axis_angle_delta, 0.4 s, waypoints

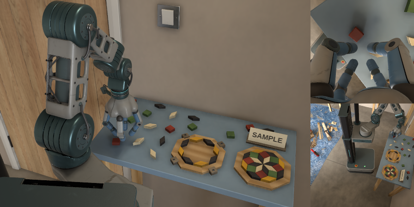R 446 29 866, 0 0 -100, 4 -100 0, 34, tips 0 -27 157, 27 0 157, 0 27 158, -27 0 158. Base. Camera -432 -164 1626, 81 7 -58, 8 -100 -1

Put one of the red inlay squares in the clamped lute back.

position: 1.0 3.1 -0.4; rotation: -0.03 -0.04 -1.00 0.8; gripper: 3.5; thumb: 0.0 0.0 0.0; index: 0.0 0.0 0.0; middle: 0.0 0.0 0.0; ring: 0.0 0.0 0.0
base: 0.0 0.0 0.0
